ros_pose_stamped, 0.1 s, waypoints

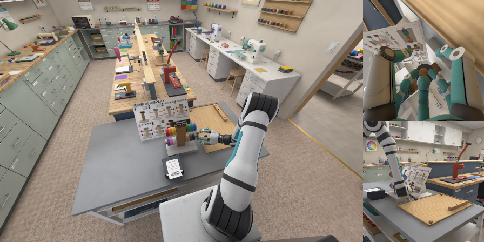R 551 -126 88, 63 71 -31, -76 64 -7, 46, tips 0 -53 147, 50 -17 147, 12 15 148, 13 -17 94, -19 -5 150. Base. Camera 20 162 844, 67 -20 -71, -28 -96 0
pose: {position: {x: 0.5512, y: -0.1262, z: 0.0883}, orientation: {x: -0.358, y: 0.727, z: 0.222, w: 0.543}}
gripper: {position: 0.0462}
thumb: {thumb_x: 0.0000, thumb_y: -0.0529, thumb_z: 0.1469}
index: {index_x: 0.0503, index_y: -0.0166, index_z: 0.1466}
middle: {middle_x: 0.0119, middle_y: 0.0151, middle_z: 0.1481}
ring: {ring_x: 0.0125, ring_y: -0.0170, ring_z: 0.0936}
little: {little_x: -0.0187, little_y: -0.0053, little_z: 0.1498}
base: {forward: 0.0000, left: 0.0000, turn_left: 0.000}

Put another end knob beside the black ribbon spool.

pose: {position: {x: 0.5516, y: -0.1139, z: 0.0892}, orientation: {x: -0.358, y: 0.727, z: 0.222, w: 0.543}}
gripper: {position: 0.0448}
thumb: {thumb_x: 0.0000, thumb_y: -0.0534, thumb_z: 0.1471}
index: {index_x: 0.0506, index_y: -0.0166, index_z: 0.1466}
middle: {middle_x: 0.0098, middle_y: 0.0133, middle_z: 0.1471}
ring: {ring_x: 0.0126, ring_y: -0.0170, ring_z: 0.0933}
little: {little_x: -0.0160, little_y: -0.0036, little_z: 0.1486}
base: {forward: -0.0001, left: 0.0005, turn_left: 0.000}
